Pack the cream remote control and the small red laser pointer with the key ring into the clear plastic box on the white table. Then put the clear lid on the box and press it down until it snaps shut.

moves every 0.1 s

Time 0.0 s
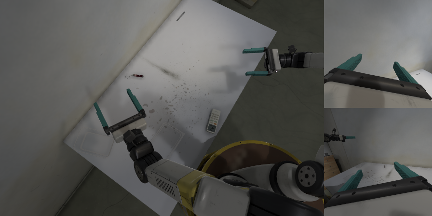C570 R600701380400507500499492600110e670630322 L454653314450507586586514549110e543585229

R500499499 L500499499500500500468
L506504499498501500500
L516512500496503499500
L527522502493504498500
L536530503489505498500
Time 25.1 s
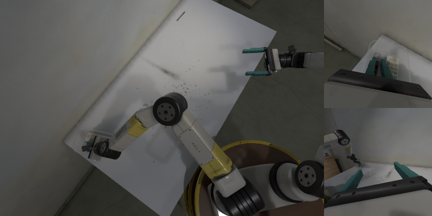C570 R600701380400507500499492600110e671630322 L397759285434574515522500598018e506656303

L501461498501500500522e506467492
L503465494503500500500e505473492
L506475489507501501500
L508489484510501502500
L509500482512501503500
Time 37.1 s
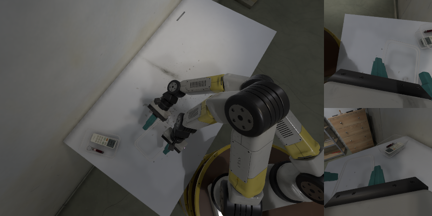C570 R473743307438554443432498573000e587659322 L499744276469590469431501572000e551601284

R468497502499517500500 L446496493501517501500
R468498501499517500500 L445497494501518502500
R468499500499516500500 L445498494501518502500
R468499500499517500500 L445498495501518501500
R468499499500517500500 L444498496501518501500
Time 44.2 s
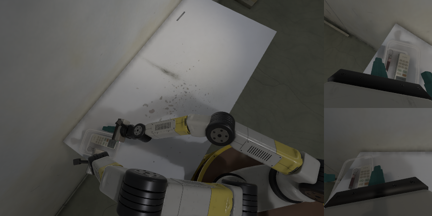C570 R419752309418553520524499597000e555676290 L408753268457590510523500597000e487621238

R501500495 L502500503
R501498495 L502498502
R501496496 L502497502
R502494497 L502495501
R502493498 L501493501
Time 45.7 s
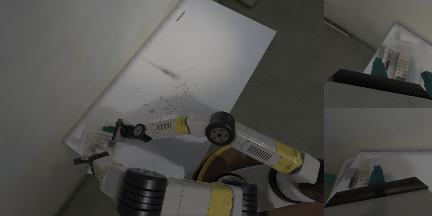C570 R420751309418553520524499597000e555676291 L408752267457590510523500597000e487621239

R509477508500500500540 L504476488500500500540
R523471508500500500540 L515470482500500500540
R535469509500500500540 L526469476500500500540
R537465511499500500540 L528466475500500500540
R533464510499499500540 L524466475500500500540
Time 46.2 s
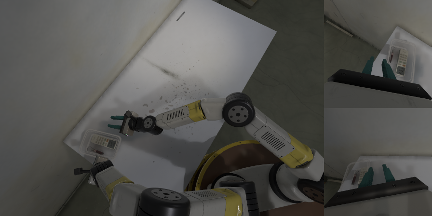C570 R433734315417553520524500597044e567660304 L418735256457590510523501597040e498608227

R525471508500500499540 L518471479500500499540
R518479506500500499528 L513479486500500499532
R509489503 L506489492
R504496501
hold
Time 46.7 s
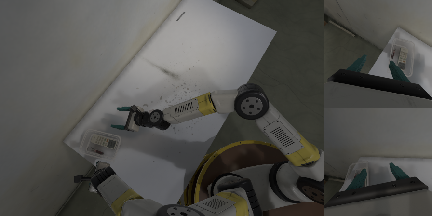C570 R440727317418553520524500597080e574650308 L422728251457590510523501597080e507602220

hold
L502499499
hold
hold
hold
hold
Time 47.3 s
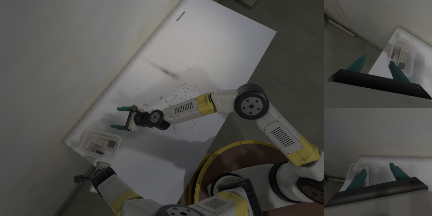C570 R440727317418554520524500597080e574650308 L422728251458590510523501597080e507602220

hold
hold
hold
hold
hold
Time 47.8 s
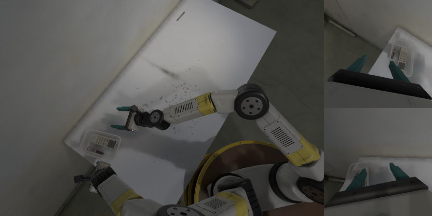C570 R440727317418554520524500597080e574650308 L422728251458590510523501597080e507602220

done
